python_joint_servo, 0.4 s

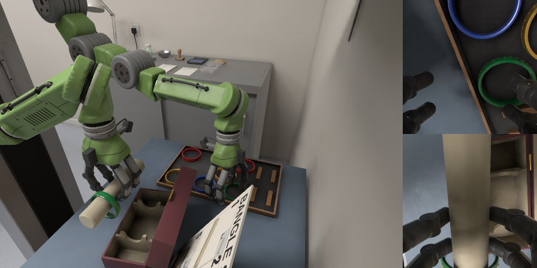R joints -13 -29 85 60 110 158 122, 440 -120 141, 0 -1 -100, 100 2 0, 32, tips 18 -24 146, 18 24 145, -18 24 146, -18 -24 145. L joints -11 35 33 22 40 -101 -69, 663 47 50, 8 -17 -98, 36 92 -13, 74, tips 19 45 146, 18 -45 147, -18 -45 146, -18 45 146. Torso joints 735. Base. Camera 770 -428 536, -30 79 -53, 94 35 -1
right.servo_j([-0.220, -0.509, 1.486, 1.055, 1.926, 2.766, 2.128])
right.gripper.move(0.032)
right.move_thumb(0.018, -0.024, 0.146)
right.move_index(0.018, 0.024, 0.145)
right.move_middle(-0.018, 0.024, 0.146)
right.move_ring(-0.018, -0.024, 0.145)
left.servo_j([-0.188, 0.615, 0.568, 0.390, 0.702, -1.763, -1.209])
left.gripper.move(0.074)
left.move_thumb(0.019, 0.045, 0.146)
left.move_index(0.018, -0.045, 0.147)
left.move_middle(-0.018, -0.045, 0.146)
left.move_ring(-0.018, 0.045, 0.146)
torso.move(0.735)
base.move(0.000, 0.000, 0.000)

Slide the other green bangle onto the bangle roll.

right.servo_j([-0.221, -0.511, 1.488, 1.055, 1.925, 2.767, 2.127])
right.gripper.move(0.018)
right.move_thumb(0.018, 0.004, 0.134)
right.move_index(0.018, -0.019, 0.121)
right.move_middle(-0.018, -0.019, 0.122)
right.move_ring(-0.018, 0.016, 0.125)
left.servo_j([-0.154, 0.683, 0.454, 0.369, 0.669, -1.676, -1.292])
left.move_middle(-0.018, -0.046, 0.146)
left.move_ring(-0.018, 0.046, 0.146)
